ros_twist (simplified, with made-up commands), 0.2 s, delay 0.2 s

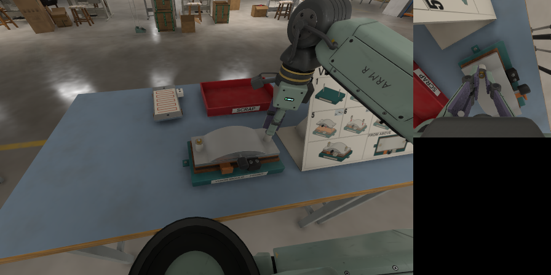R 519 -252 973, 0 1 -100, -89 45 0, 12. Base. Head -10 48. Camera 233 -13 1285, 66 -12 -74, -17 -98 0

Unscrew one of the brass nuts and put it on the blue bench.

twist: {linear: {x: -0.001, y: -0.002, z: 0.000}, angular: {x: -0.01, y: -0.01, z: 2.00}}
gripper: {position: 0.008}
cmd_vel: {linear: {x: 0.000, y: 0.000}, angular: {z: 0.00}}
head: {pan: 0.00, tilt: 0.00}
